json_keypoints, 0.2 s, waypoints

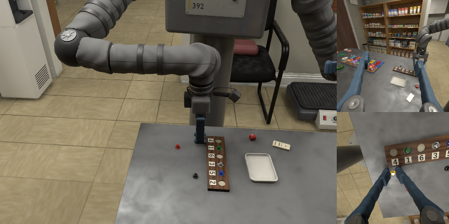R 345 5 14, 0 5 -100, 99 13 0, 15. L 367 337 273, 52 -85 -7, -84 -50 -20, 124. Camera 1020 59 600, -79 -18 -59, -22 98 -1
{"right": {"points": [345.5, -0.3, 133.9, 327.7, 3.0, 14.0, 362.2, 7.7, 14.1]}, "left": {"points": [304.2, 438.6, 281.5, 306.6, 300.5, 258.9, 427.7, 373.0, 287.4]}}

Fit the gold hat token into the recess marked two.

{"right": {"points": [345.3, -0.1, 132.9, 331.1, 3.5, 13.0, 358.6, 7.3, 13.1]}, "left": {"points": [304.3, 438.6, 281.5, 306.7, 300.5, 258.8, 427.8, 373.1, 287.4]}}
